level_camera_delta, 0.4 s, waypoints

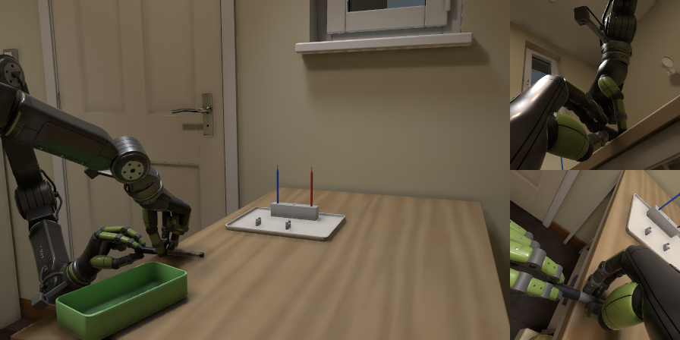R -188 302 859, 0 100 1, 43 -1 90, 6, tips 11 35 124, 23 54 124, 7 58 125, -10 43 56, -22 42 51. L -245 309 869, 98 -1 -19, 1 100 -2, 4, tips 15 -35 124, 24 -54 125, 5 -54 125, -10 -43 56, -21 -42 51. Base. Camera 317, 0 17 99, 100 2 0

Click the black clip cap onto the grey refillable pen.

R498511499500500501494t507531487i498490495m498485492r500500500l500500500 L495501501500500500496t502488496i498507497m501504498r500500500l500501500 B500500500
